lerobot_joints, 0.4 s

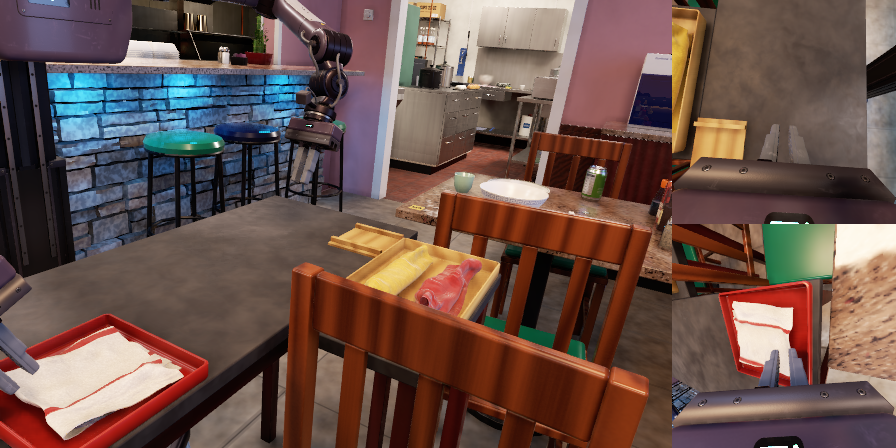R joints 87 53 -126 72 -42 34 -65, 511 -326 64, -1 45 -89, 2 -89 -45, 12. L joints 90 80 -113 105 -56 16 -154, 399 315 126, 1 -42 -91, -100 -1 0, 13. Torso joints 809. Base. Camera 964 -519 379, -46 82 -33, 85 51 8
{"right_j1.pos": 87.5, "right_j2.pos": 53.3, "right_j3.pos": -125.8, "right_j4.pos": 71.7, "right_j5.pos": -41.7, "right_j6.pos": 34.5, "right_j7.pos": -64.7, "right_grip.pos": 11, "left_j1.pos": 90.0, "left_j2.pos": 79.9, "left_j3.pos": -113.5, "left_j4.pos": 105.5, "left_j5.pos": -56.3, "left_j6.pos": 16.4, "left_j7.pos": -154.4, "left_grip.pos": 12, "t1.pos": 809.2, "forward.pos": 0.0, "left.pos": 0.0, "turn_left.pos": 0.0}

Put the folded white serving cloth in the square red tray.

{"right_j1.pos": 91.5, "right_j2.pos": 55.3, "right_j3.pos": -123.4, "right_j4.pos": 78.8, "right_j5.pos": -49.7, "right_j6.pos": 24.7, "right_j7.pos": -63.7, "right_grip.pos": 11, "left_j1.pos": 89.8, "left_j2.pos": 79.8, "left_j3.pos": -113.6, "left_j4.pos": 105.3, "left_j5.pos": -56.0, "left_j6.pos": 16.4, "left_j7.pos": -154.4, "left_grip.pos": 12, "t1.pos": 811.0, "forward.pos": 0.0, "left.pos": 0.0, "turn_left.pos": 0.0}
